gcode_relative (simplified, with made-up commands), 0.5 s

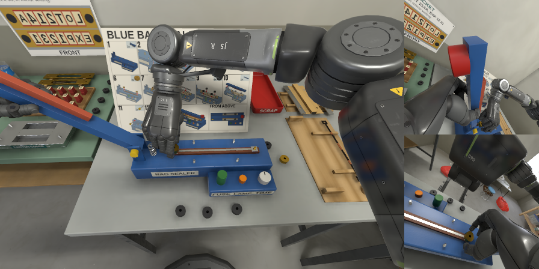R 426 44 89, 1 1 -100, -97 23 0, 17, tips 15 24 124, 15 70 125, 6 43 74, -10 40 66, -22 39 59. L 432 270 242, -3 -99 -17, -100 3 0, 16, tips 15 -25 124, 15 -66 126, 6 -45 62, -10 -43 55, -22 -41 51. Base. Head -4 40. Camera 167 -3 446, 63 -6 -77, -7 -100 2

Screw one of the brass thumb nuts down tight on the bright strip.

T1 G91 G1 X0.9 Y-0.1 Z0.5 A-0.2 B0.2 C64.2 S17.3
T2 G91 G1 X0.0 Y0.0 Z0.0 A0.0 B0.0 C0.0 S1.1
